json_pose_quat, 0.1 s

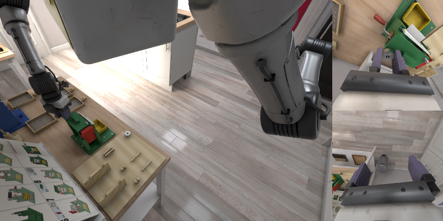R 575 -235 314, 3 7 -100, 52 -85 -5, 94. L -198 278 162, 0 0 -100, 68 -74 0, 27. Base. Camera -111 -393 721, 41 56 -72, 82 -57 3
{"right": {"position": [0.575, -0.235, 0.314], "rotation": [0.030, -0.962, -0.270, -0.022], "gripper": 0.094}, "left": {"position": [-0.198, 0.278, 0.162], "rotation": [0.000, -0.932, -0.363, -0.001], "gripper": 0.027}, "base": [0.000, 0.000, 0.000]}

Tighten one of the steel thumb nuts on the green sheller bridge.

{"left": {"position": [-0.197, 0.278, 0.162], "rotation": [0.000, -0.982, -0.188, -0.001], "gripper": 0.000}}
